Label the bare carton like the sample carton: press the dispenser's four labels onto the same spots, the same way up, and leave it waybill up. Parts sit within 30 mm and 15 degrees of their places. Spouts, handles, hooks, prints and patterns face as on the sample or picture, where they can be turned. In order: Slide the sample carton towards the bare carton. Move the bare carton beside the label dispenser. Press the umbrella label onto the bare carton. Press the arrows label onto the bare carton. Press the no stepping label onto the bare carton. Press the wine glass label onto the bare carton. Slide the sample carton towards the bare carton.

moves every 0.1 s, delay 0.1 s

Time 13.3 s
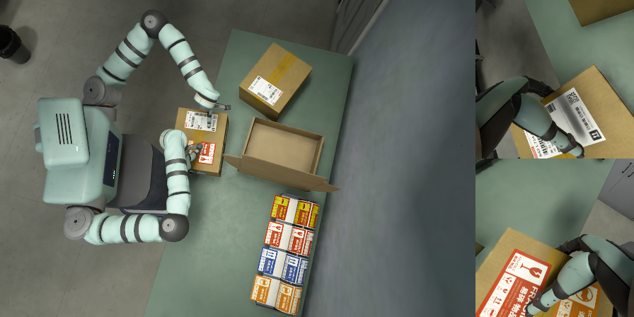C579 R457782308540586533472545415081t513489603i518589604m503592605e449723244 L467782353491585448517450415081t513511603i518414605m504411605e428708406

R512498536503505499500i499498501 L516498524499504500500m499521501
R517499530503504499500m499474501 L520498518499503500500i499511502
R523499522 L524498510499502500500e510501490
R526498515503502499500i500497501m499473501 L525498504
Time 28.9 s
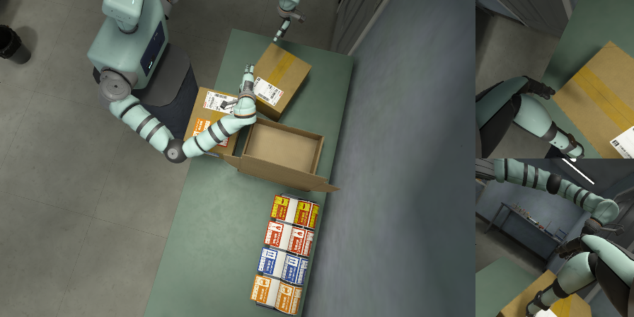C579 R507757382494582557528447580081t512490603i518588605m503590605e441755310 L541755426465579449462438431081t513510603i518412605m503410605e492700486

R532537488504506497500 L534543496495502499500
R525541486503505498500 L520542491496502500500
R515534488502504498500 L509532491497501499500
R507521492 L503520494497500499500
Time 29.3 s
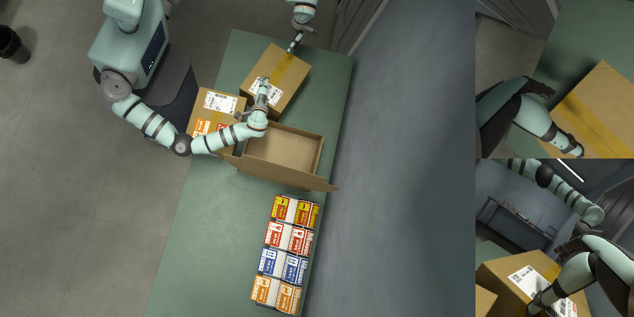C579 R521774377500579561532442575081t512490603i518588605m503590605e445761317 L555773424462575446460434437081t513510603i518412605m503410605e499714477

R502509496500501499500 L499509498
R499502499
hold
hold
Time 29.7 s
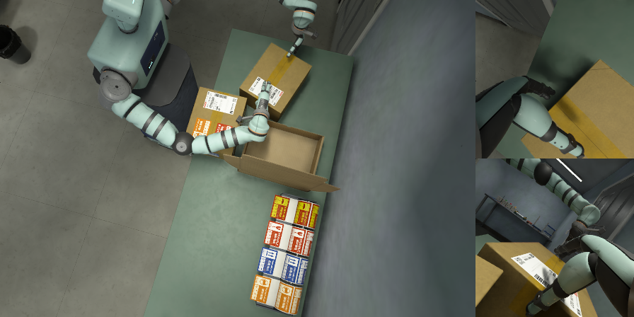C579 R522778376502579562533441574081t512490603i518588605m503590605e445764319 L555777423463574444459433438081t513510603i518412605m503410605e500718476

R501503503 L497503496
R503506506 L494506493
R504505508 L493505491
R504502510 L492503490
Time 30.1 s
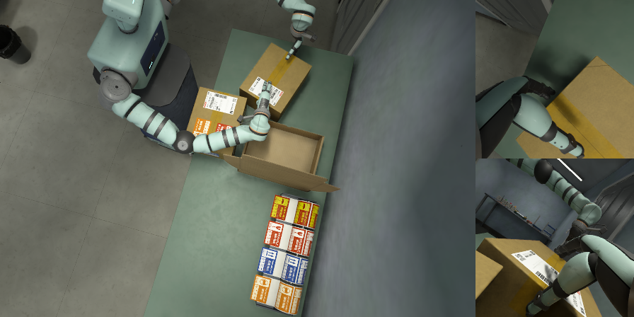C579 R524781378502579562533441574081t512490603i518588605m503590605e446764320 L554779420463574444459433438081t513510603i518412605m503410605e501719476

R503500508 L492501492
R502498506 L494498494
R501495504t499505502 L495495495
R499491502t498508503 L496491496i500503501m500504501
